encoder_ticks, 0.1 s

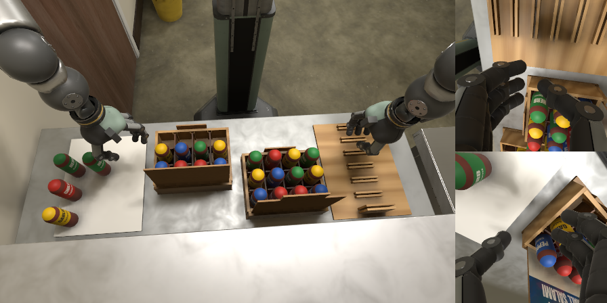R joints 86 66 -108 103 -65 -2 -9, 475 -374 158, 3 10 -99, -70 72 5, 48, tips 0 -34 145, 23 43 147, 0 32 147, -23 43 147. L joints 95 36 -118 94 -69 10 -34, 500 229 172, -15 0 -99, 99 -2 -15, 15, tips 0 17 145, 23 -15 146, 0 -15 146, -23 -15 146. Torso joints 924. Base. Camera 767 -141 769, -39 4 -92, 8 100 1
3032,2802,821,3216,1310,2020,1947,48,0,-34,145,23,43,147,0,32,147,-23,43,147,3129,2459,704,3122,1260,2156,1660,15,0,17,145,23,-15,146,0,-15,146,-23,-15,146,924,0,0,2048

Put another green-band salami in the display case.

3025,2868,827,3161,1336,2060,1831,47,0,-33,145,23,32,147,0,32,147,-23,32,147,3129,2458,704,3121,1259,2156,1660,15,0,17,145,23,-15,146,0,-16,146,-23,-15,146,924,0,0,2048
